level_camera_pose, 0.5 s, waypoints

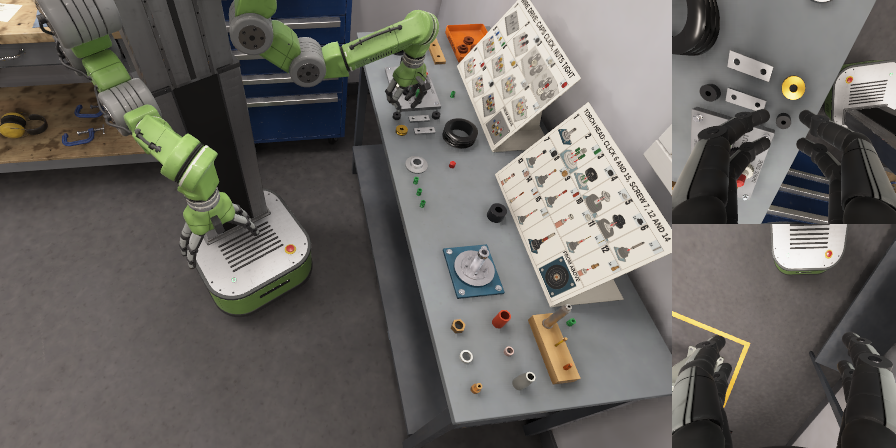R -230 787 472, 0 100 0, 83 0 56, 126, tips 18 -74 147, 18 74 147, -18 74 147, -18 -74 147. L 230 877 1030, -1 100 4, -91 1 -42, 32, tips 18 24 147, 18 -24 147, -18 -24 146, -18 24 146. Base. Camera 1761, 2 83 55, 100 -2 0
R443697368500600500583500556126t500500500i500500500m500500500r500500500 L557719508499600504409501458032t500500500i500500500m500500500r500500500 B500500500

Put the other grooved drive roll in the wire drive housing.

L557728502500600504405501470032
